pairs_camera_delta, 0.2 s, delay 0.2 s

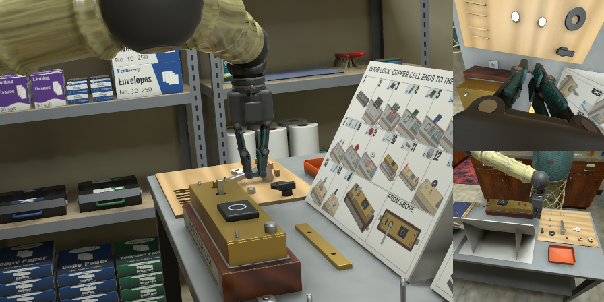R 53 30 1236, 8 98 20, 99 -9 6, 13. Camera 381, -8 -97 -21

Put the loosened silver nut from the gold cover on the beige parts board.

position x=+9 y=+39 z=+50 rotation rx=+1.6 ry=+12.3 rz=+2.1 grip=-4
